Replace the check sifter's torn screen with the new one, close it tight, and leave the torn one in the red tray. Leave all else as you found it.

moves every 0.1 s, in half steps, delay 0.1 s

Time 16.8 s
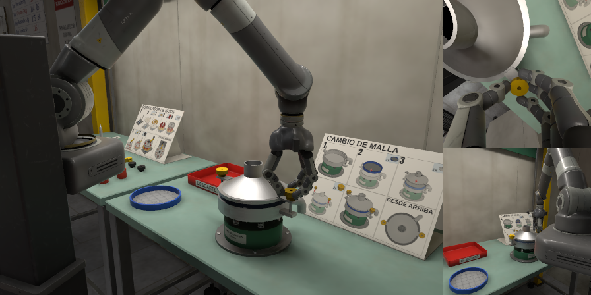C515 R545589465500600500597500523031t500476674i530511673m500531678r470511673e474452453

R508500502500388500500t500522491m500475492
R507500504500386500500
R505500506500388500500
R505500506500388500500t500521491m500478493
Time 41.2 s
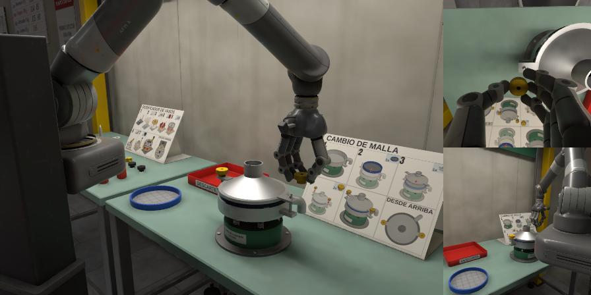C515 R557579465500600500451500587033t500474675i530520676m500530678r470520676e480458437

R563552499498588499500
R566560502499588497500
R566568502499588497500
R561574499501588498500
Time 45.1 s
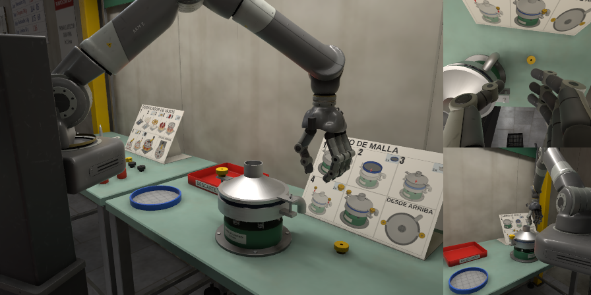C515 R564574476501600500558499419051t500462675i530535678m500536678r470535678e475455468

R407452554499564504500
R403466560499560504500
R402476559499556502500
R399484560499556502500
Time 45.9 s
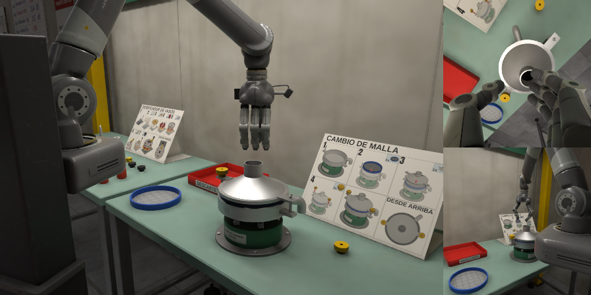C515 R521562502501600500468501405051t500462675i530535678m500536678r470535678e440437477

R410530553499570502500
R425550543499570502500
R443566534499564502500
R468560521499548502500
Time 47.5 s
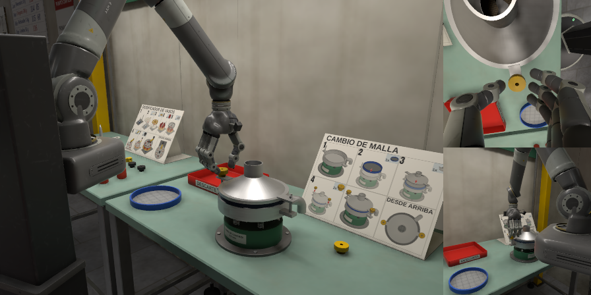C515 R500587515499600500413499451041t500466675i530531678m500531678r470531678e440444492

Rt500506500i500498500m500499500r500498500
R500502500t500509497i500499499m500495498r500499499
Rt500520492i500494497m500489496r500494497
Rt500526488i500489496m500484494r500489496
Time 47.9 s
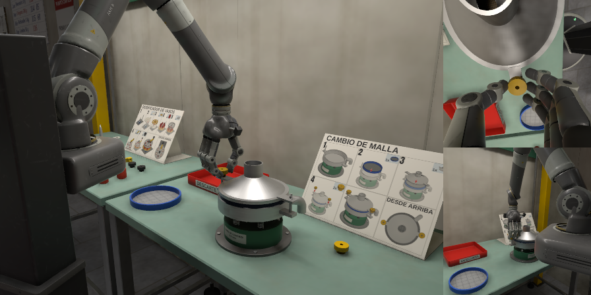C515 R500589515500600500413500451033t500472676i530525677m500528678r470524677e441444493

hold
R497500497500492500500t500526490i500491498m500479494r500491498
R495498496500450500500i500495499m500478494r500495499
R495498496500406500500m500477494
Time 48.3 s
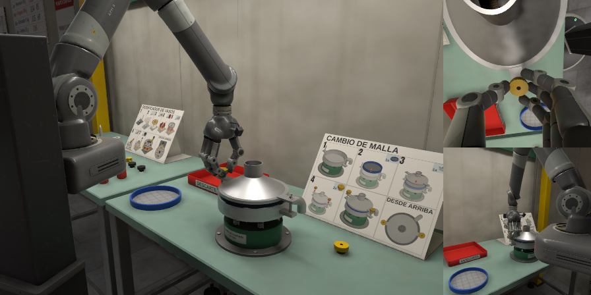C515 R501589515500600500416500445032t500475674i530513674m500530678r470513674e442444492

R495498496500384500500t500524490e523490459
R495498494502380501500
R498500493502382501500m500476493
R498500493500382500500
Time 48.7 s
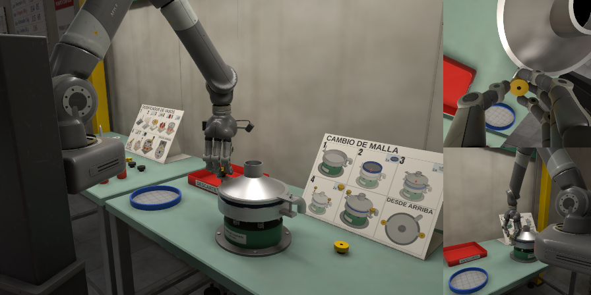C515 R500589516499600500487500401031t500475675i530511673m500530678r470511673e447443485

R500498494501382498500
R502498494502382501500
R502500492502382501500
R504500493502382501500e527500462
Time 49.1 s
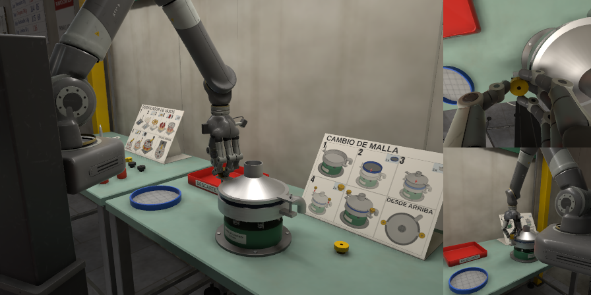C515 R500589515500600499569500428031t500475675i530511673m500530678r470511673e451442479

R506498495502382501500e529500463
R508498496502384501500
R507500498500386500500
R509498499500386500500
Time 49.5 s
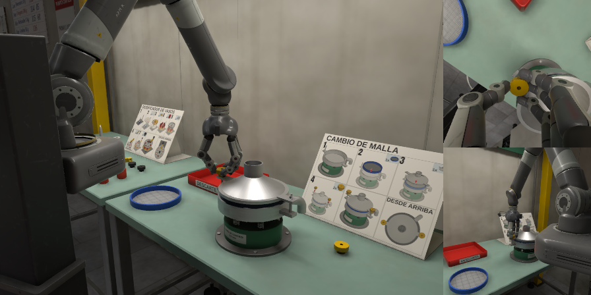C515 R499589515500600500600500509031t500475675i530511673m500530678r470511673e455442472

R508498501499386502500
R508500502501388503500e527510467
R507500504502388501500e526510464
R505498504500388500500e524510470
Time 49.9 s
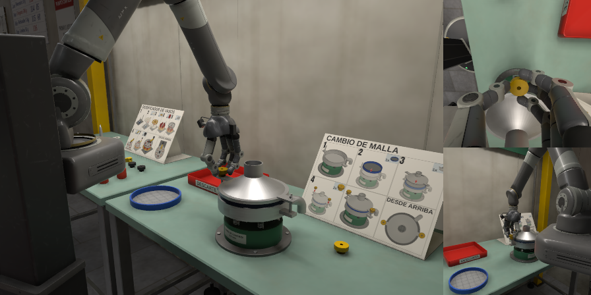C515 R500589514500600500559500581031t500476675i530511673m500530678r470511673e460444465

R505498506500388500500
R504500508500386500500
R502498507500386500500
R499498508500388500500
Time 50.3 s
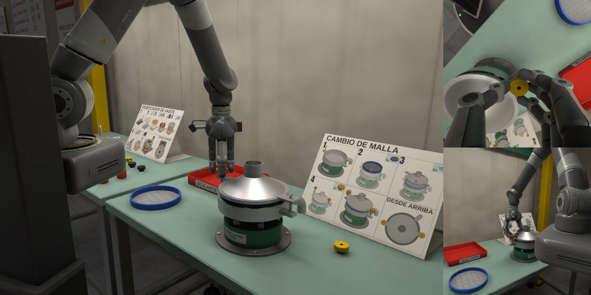C515 R500589514500600500477500597031t500476675i530511673m500530678r470511673e465445459

R498500508500388500500t500512496m500487497
R496500507498390499500t500501500m500499500
R496500505498426499500t500499500i500502500m500501500r500502500e518512483
R496500505500510500500t500498499i500503500m500503500r500503500
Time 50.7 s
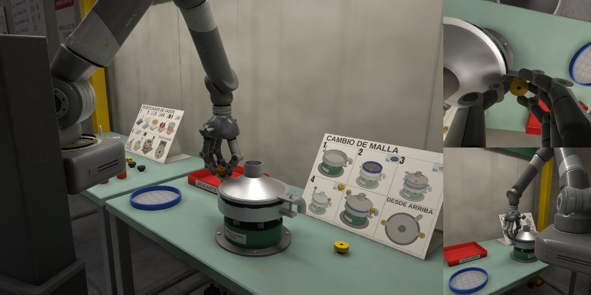C515 R501589514500600500414500551034t500473675i530511673m500530678r470511673e469448454

R497500501500578500500t500498499i500505500m500505500r500505500
R497500501500606500500t500493500i500514502m500508500r500514502
R497500501500612500500t500492500i500516503m500504499r500516503
R500498500500612500500t500491501i500515504m500500499r500515504
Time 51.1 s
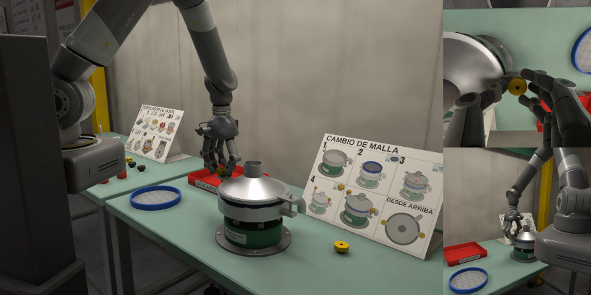C515 R500589515500600500455500589045t500468675i530520674m500536679r470520674e465446459

R500498500500612500500t500496501i500510503r500510503
R500500500500610500500t500499501i500506502r500506502e481492526
R498500499500610500500t500501500
R500500500500610500500m500499500
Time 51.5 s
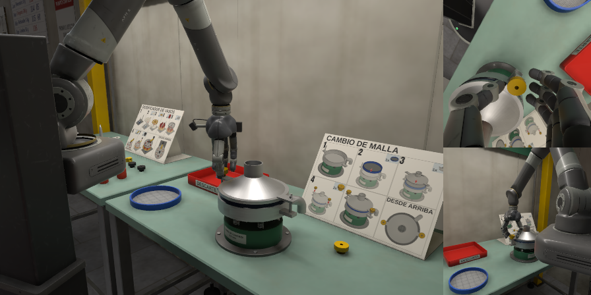C515 R500589515500600500538500592049t500463676i530533678m500535678r470532678e461444465

R500498500500610500500t500501500i500501500r500501500
R500498500500610500500
R500500500500610500500e484498522
R500500500500612500500
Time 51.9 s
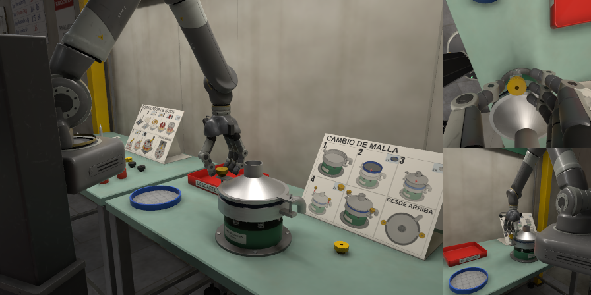C515 R500589515500600500595500532048t500463676i530534678m500535678r470534678e456442471

R500500500500614500500
R500500500500616500500
R500500500500616500500
R500500500500616500500
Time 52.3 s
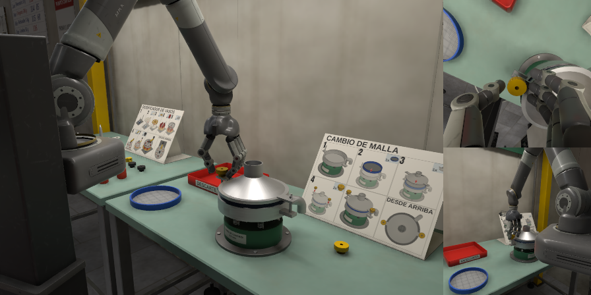C515 R500589515500600500584500446048t500464676i530534678m500534678r470534678e452442478

R500500500500616500500
R498500499498616499500e481502526
R498500499498614499500
R500500500500614500500
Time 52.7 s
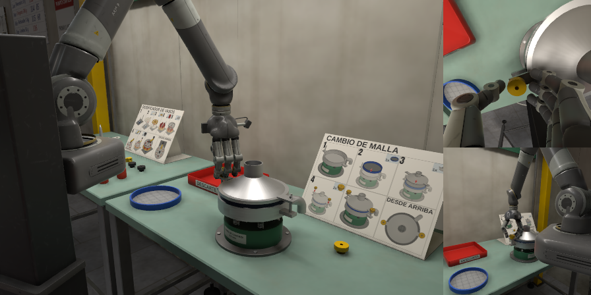C515 R500589515500600500510500401048t500464676i530534678m500534678r470534678e447442484

R499500502500616500500t500501500i500499500r500499500
R500500500500616500500t500505500i500495500m500496500r500495500
R500500500500614500500
R500500500500584500500t500505500i500495500m500496500r500495500
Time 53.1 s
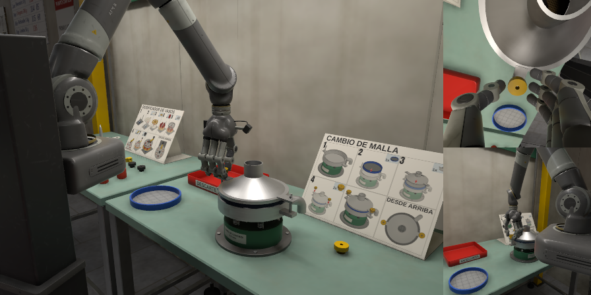C515 R500589515500600500429500430044t500466676i530532678m500533678r470531678e442444491

R500500500498536499500t500505500i500495500m500496500r500495500
Rt500504500m500496500
Rm500496500
Rt500504499m500499500
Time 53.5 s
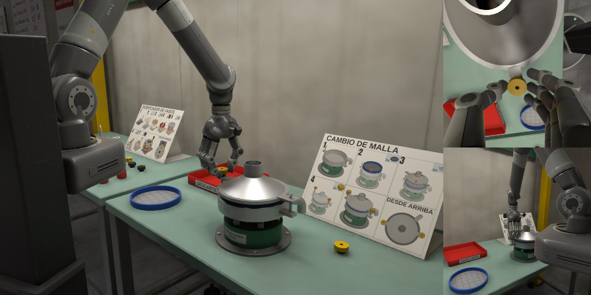C515 R500589515500600500413500452036t500470676i530526678m500529678r470526678e440444493

R500500500500468500500t500512496i500495498m500496499r500495498e512496483
R500500500500420500500t500518494i500492498m500492498r500492498
R501500498500392500500t500515495i500494498m500493498r500494498
R499498497500384500500t500513496i500496499m500491498r500496499
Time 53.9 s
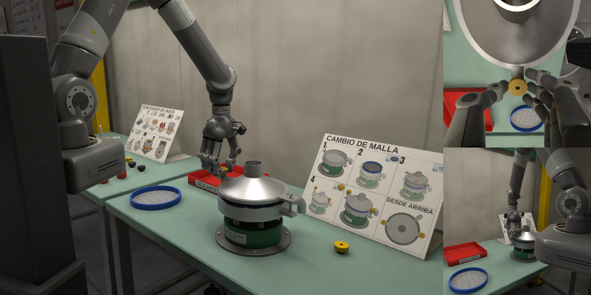C515 R501589515500600500438500421033t500473675i530521676m500529678r470521676e444443488

R497498497500382500500t500509497i500499500m500493498r500499500
R499500496502382501500t500507498i500501501m500494499r500501501
R499498496502382501500t500505499i500503501m500495499r500503501
R501498496500384500500t500503499i500503501m500496499r500503501e526496464
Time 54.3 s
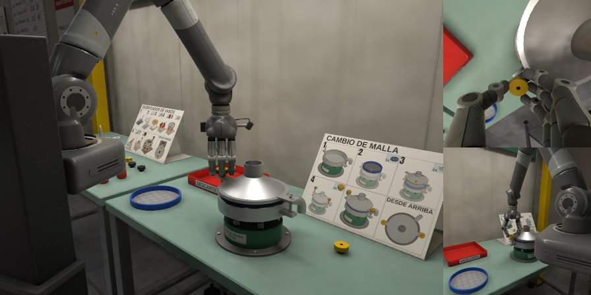C515 R500589515500600500523500403033t500473675i530520677m500529678r470519677e448442482

R501500496500384500500t500502500i500503501r500503501
R503500497500382500500t500502500i500503501m500497500r500503501
R503500499500384500500
R501500498500386500500
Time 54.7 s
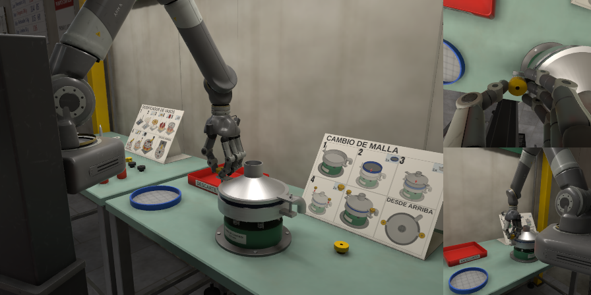C515 R500589515500600500590500457035t500471676i530523678m500529678r470523678e453442475

R501500498499388502500t500503499
R503500499499388502500i500501500m500498499r500501500
R503500499500388500500t500502499
R500500500502388501500e524506466
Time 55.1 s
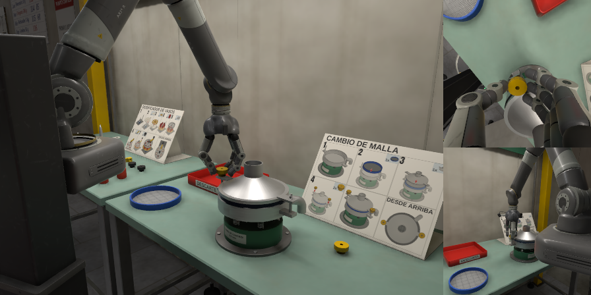C515 R500589515500600500591500541035t500471676i530524678m500529678r470524678e457443470

R500500500502390501500t500504499
R503500499500390500500t500507498i500498499m500496499r500498499
R502500501500390500500t500509497i500497499m500495499r500497499
R501500503500390500500t500508498
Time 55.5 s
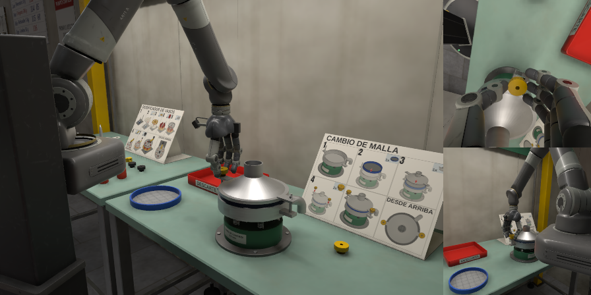C515 R500589515500600500529500596034t500471676i530524677m500529678r470523677e462444463

R501500503500390500500
R501500503500388500500e527512469
R499500502500388500500t500505499m500496499
R499500502500392500500t500502500m500499500
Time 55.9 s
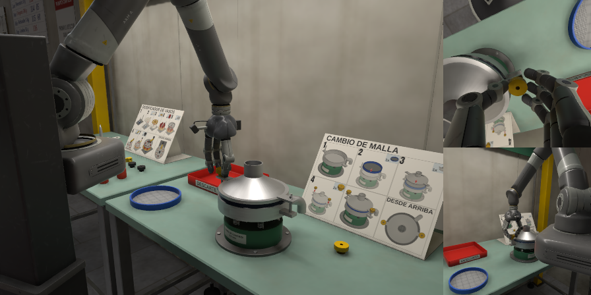C515 R500588514500600500447500585034t500472676i530522677m500529678r470522677e467446457

R499500504500400500500t500499500i500501500m500501500r500501500
R499500502500468500500t500498500i500503500m500502500r500503500
R499500502500554500500t500497499i500504500m500504500r500504500
R497500501500598500500t500496500i500505500m500504500r500505500
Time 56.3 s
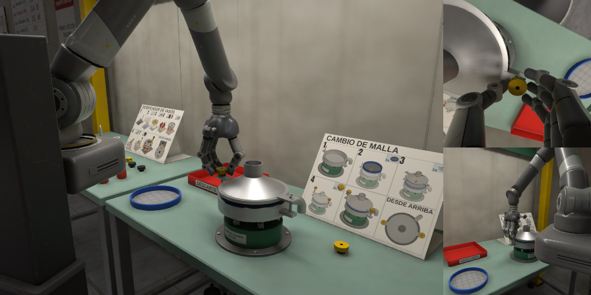C515 R500588515500600500417500556037t500470676i530523677m500531678r470523677e468447456

R498500499500610500500t500494500i500509501m500504500r500509501e482490524
R498500499500612500500t500494500i500508501m500501500r500508501
R500500500500610500500t500496500
R500500500500610500500t500498500r500503501
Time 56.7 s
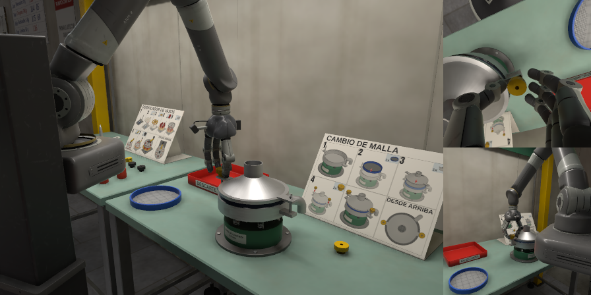C515 R500589515500600500486500599047t500464676i530531678m500534678r470531678e463445462

R500498500500610500500i500502500r500502500
R500500500500610500500
R500500500500610500500
R500500500500610500500e483496522
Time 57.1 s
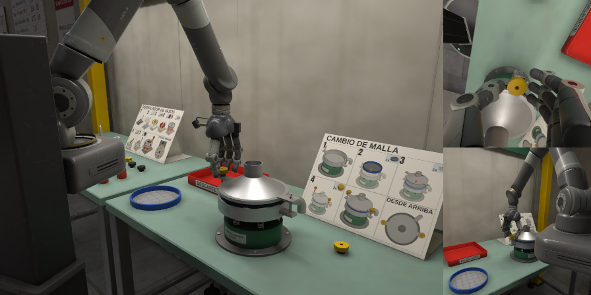C515 R500589515500600500566500576048t500463676i530534678m500534678r470534678e459443468

R500500500500610500500
R500500500500610500500
R500498500500610500500
R498498499500610500500
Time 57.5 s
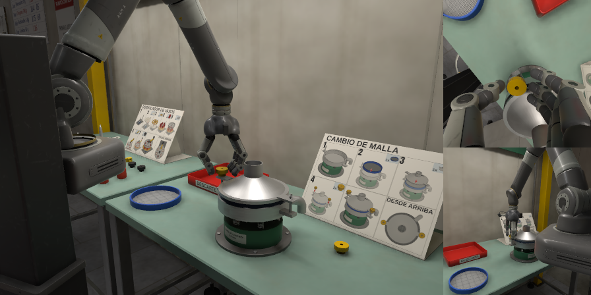C515 R500589515500600500600500500047t500463676i530534678m500534678r470534678e454442474

R498500499500612500500
R500500500500614500500e482500524
R500500500498616499500
R500500500498616499500
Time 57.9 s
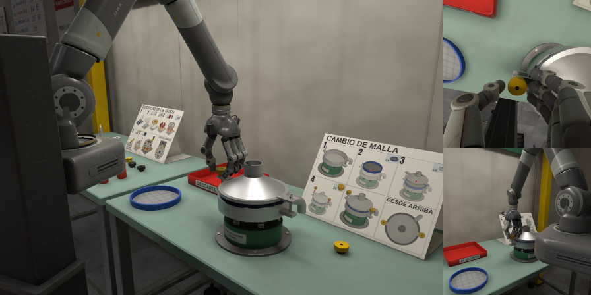C515 R500588515500600500564500423047t500463676i530534678m500534678r470534678e450442479

R499500502500616500500
R500500500500616500500
R501500498498614499500e481502526
R500500500498616499500t500505500i500496500m500496500r500496500
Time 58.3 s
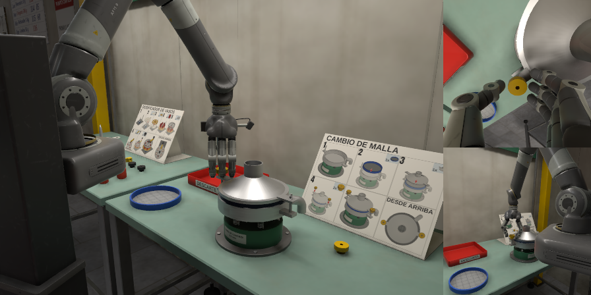C515 R500588515499600500480500402047t500463676i530534678m500534678r470534678e445443486

R500500500500616500500m500495500
R500500500500606500500t500505500i500496500m500495500r500496500
R500500500498566499500t500505500i500496500m500495500r500496500
R500500500498522499500t500505500i500496500m500496500r500496500
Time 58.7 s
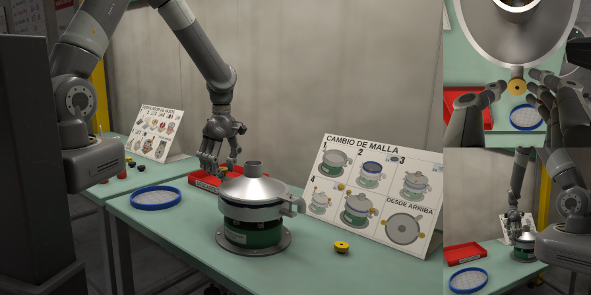C515 R500588515499600500415500448038t500468676i530530678m500529678r470530678e441444492

Rt500501500i500501500m500499500r500501500
Rt500510497i500496499m500494498r500496499
R500500500500490500500t500520493i500492498m500489497r500492498
R500500500500450500500t500522491i500489497m500488496r500489497
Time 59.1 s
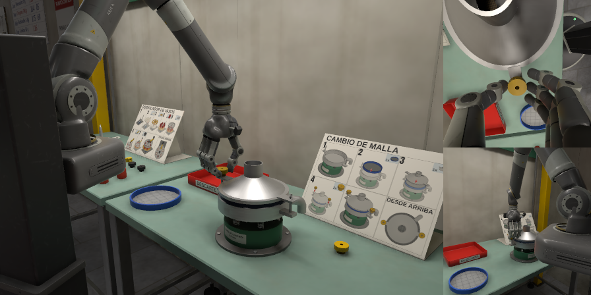C515 R500588515500600500413500451034t500471676i530527677m500528678r470527677e441444492

R498500499500406500500t500521492i500491498m500486496r500491498
R497500497500386500500t500517494i500496499r500496499e525490462
R497498497502382501500t500513496i500500501m500488497r500500501
R497498495502382501500t500510497i500503501m500489498r500503501
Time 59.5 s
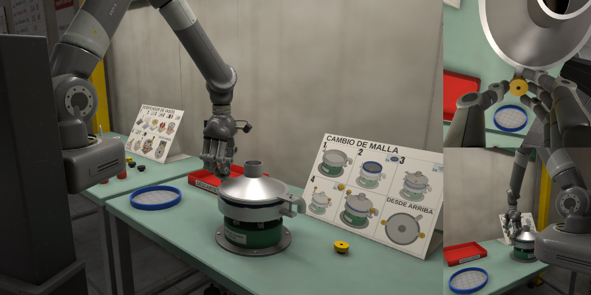C515 R500589515500600499465499406032t500474675i530518675m500529678r470518675e446443485

R499498496502380501500t500507498i500504501m500491498r500504501
R499500496500382500500t500506499i500504501m500492499r500504501
R501500496500382500500t500504499i500504501m500493499r500504501
R501500496502382501500
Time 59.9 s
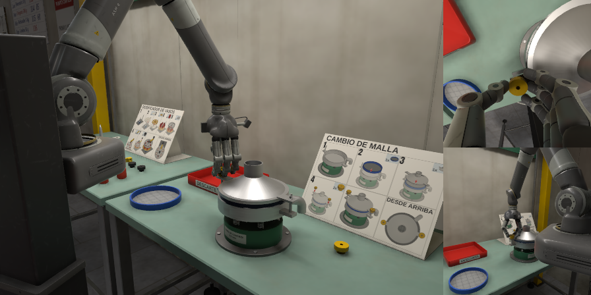C515 R500588515500600499551499414033t500472676i530522676m500529678r470522676e450442480

R503500499502382501500t500504499i500502501r500502501e524500464
R503500499502384501500
R503500499500388500500t500506498m500493498
R502500501500388500500
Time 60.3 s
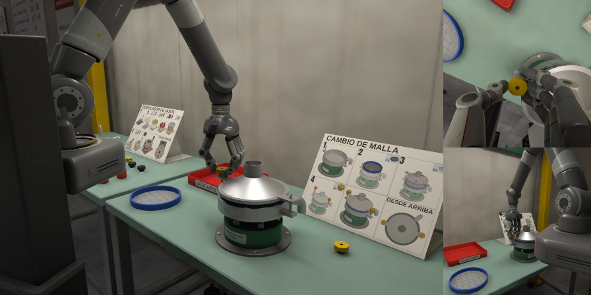C515 R500588515500600500599500486034t500471676i530524677m500528678r470524677e454442473

R502500501500388500500
R502500501502390501500
R502500501500390500500e525506466
R502500501500388500500t500507498
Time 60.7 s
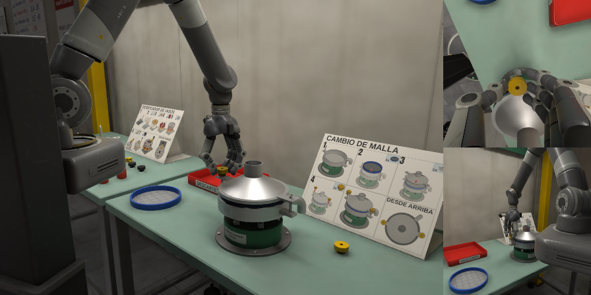C515 R500588515500600500576500565034t500471676i530524678m500528678r470524678e459443467

R502500501500388500500
R502500501500390500500
R500500500500390500500
R499500502499390502500
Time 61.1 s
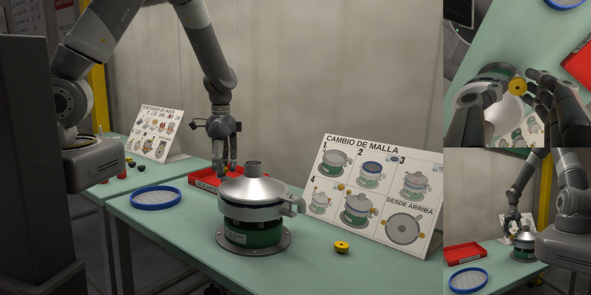C515 R500588515500600500500500600034t500471676i530524678m500528678r470524678e463445461

R499500502499388502500
R499500502500390500500t500504499m500496499
R499500502500392500500t500501500m500499500e525514468
R499500502500420500500t500499500i500502500m500501500r500502500
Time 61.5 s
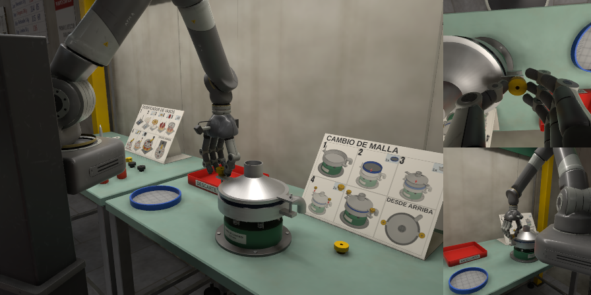C515 R500588515500600500425500566034t500471676i530524678m500528678r470524678e469448454

R500500500500504500500t500497500i500503500m500503500r500503500
R498500499500576500500t500496500i500505500m500504500r500505500
R497500501500604500500t500494500i500508500m500506500r500508500
R500500500500612500500t500495500m500504500
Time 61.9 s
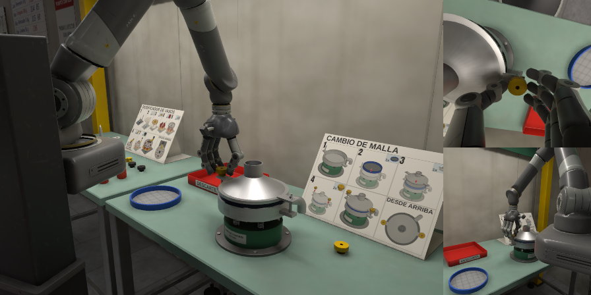C515 R500588515500600500435500576041t500468676i530528678m500532678r470528678e466446457

R503500499500612500500m500502500
R500500500500612500500
R500498500500610500500e482492524
R498500499500610500500
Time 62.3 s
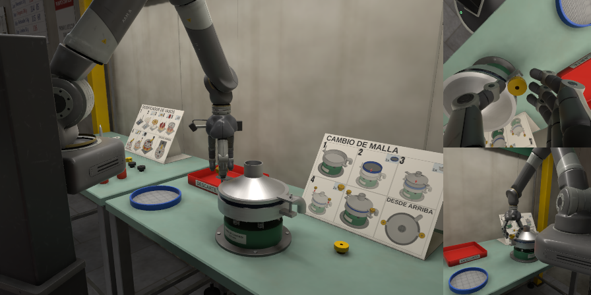C515 R500588515500600500516500599048t500464676i530533678m500535679r470533678e462444463

R501500498500610500500
R500500500500610500500
R499500502500610500500
R500500500500610500500
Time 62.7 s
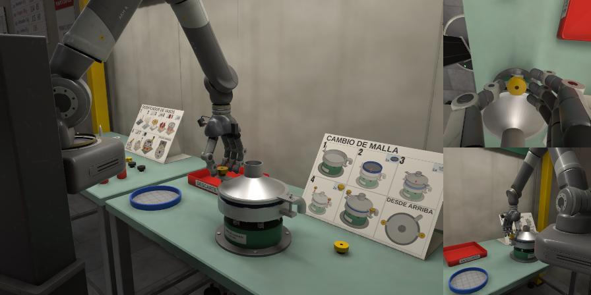C515 R500588515500600500585500553048t500464676i530533678m500535679r470533678e457443470

R500498500500610500500e483496522
R498498499500610500500
R500500500500610500500
R500500500500612500500
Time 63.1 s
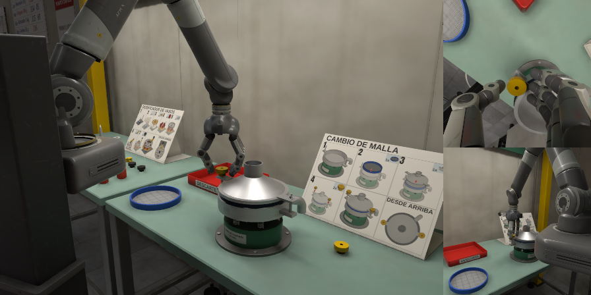C515 R500588515500600500595500470048t500464676i530533678m500535679r470533678e453442475

R500500500498616499500
R500500500498616499500e481502526
R499500502500616500500
R500500500500616500500
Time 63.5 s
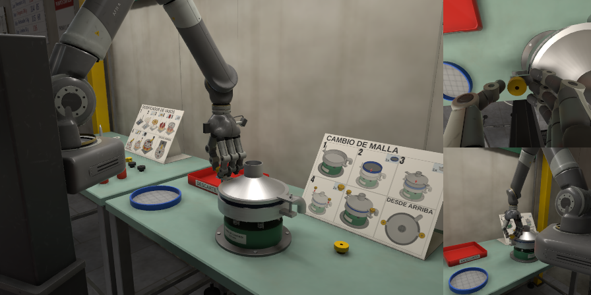C515 R500588515500600500537500407048t500464676i530533678m500535679r470533678e449442481

R498500499500616500500
R500500500498616499500
R500500500498616499500t500505500i500496501m500494500r500496501
R500500500500614500500e479504527
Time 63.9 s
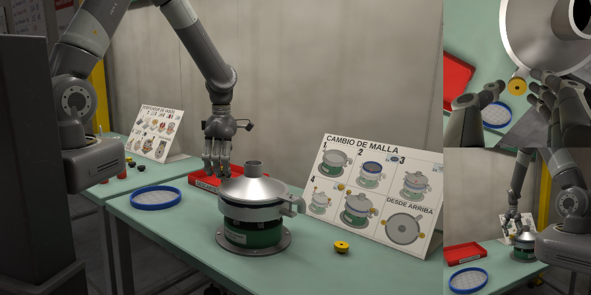C515 R500588515500600500450500413048t500464676i530533678m500535679r470533678e443443488

R500500500500592500500t500505499i500496500m500494499r500496500
R501500498498546499500t500505500i500494500m500495500r500494500
Rt500506499i500496499m500496499r500496499
R500500500t500515496i500492498m500492498r500492498
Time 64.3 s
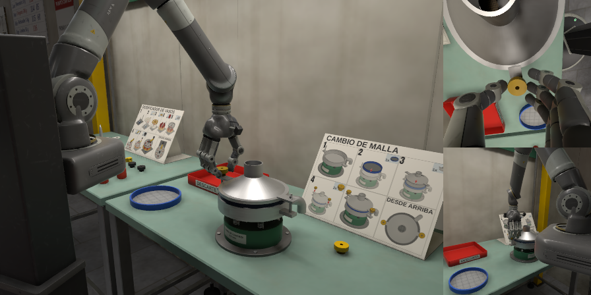C515 R500588515500600500412500452036t500469676i530528678m500529678r470528678e441444491

Rt500523491i500489496m500487496r500489496
R500500500500476500500t500518493i500492497m500489496r500492497
R498500499500430500500t500516495i500495499m500487497r500495499
R496498499502396501500t500511497i500500501m500488498r500500501
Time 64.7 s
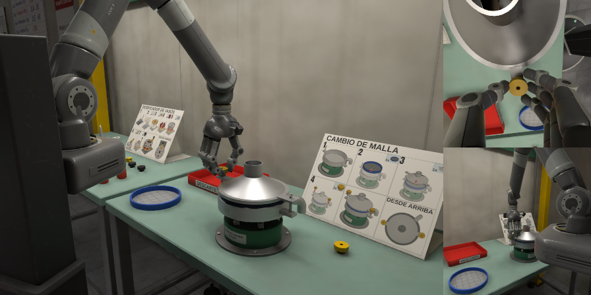C515 R501588515500600499420500439032t500474675i530518675m500529678r470518675e442443490

R497498497502384501500t500509497i500502501m500489498r500502501
R497500497500382500500t500507498i500503501m500490498r500503501e525492462
R497500497500380500500t500505498i500504501m500492498r500504501
R499500496502380501500t500503499i500504501m500493498r500504501
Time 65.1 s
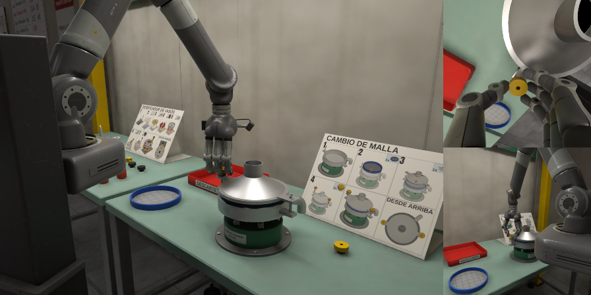C515 R500588515500600499495499400033t500473675i530520676m500529679r470520676e447442483

R501500498502382501500i500503501r500503501
R501500498500382500500t500505499m500493499
R501500498500382500500t500508498i500499500m500492498r500499500
R501500498502384501500t500510497m500491498
